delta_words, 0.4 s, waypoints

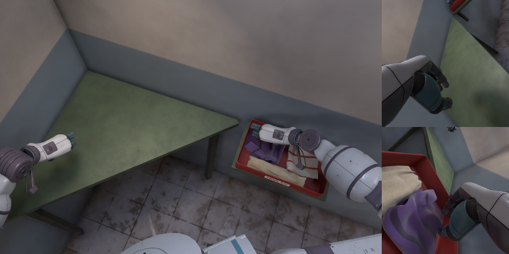R 296 1245 563, -7 86 50, -95 -21 22, 30, tips 22 31 153, 30 82 154, 6 82 154. L -480 1114 450, -27 87 42, -84 0 -54, 28, tips 21 -34 153, 30 -82 154, 6 -82 154. Base. Camera 1286, 0 90 43, 100 0 0

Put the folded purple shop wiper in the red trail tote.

R right 35 up 50 near 34 tipnear 4 cw 3 tipleft 1 close 2t500502500i500501500m500501500 L right 0 close 1t500500500i500500500m500500500 B500500500
